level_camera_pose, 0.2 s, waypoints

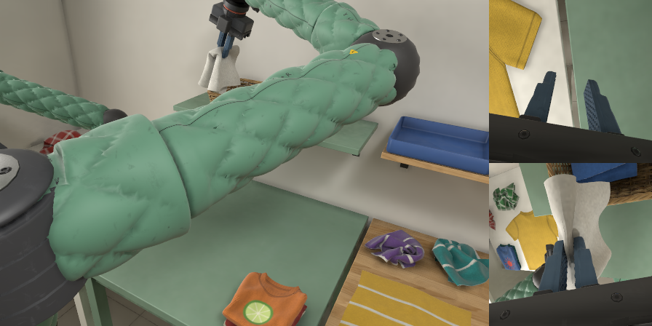R -58 201 1076, -27 91 31, 81 39 -44, 10. L -363 616 1045, 7 99 12, 64 5 -77, 34. Base. Camera 1558, 1 46 89, 100 -3 0
R486550519473591531581539456010 L409654511507599512564505423034 B500500500

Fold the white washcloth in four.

R493551535464586537577550460005
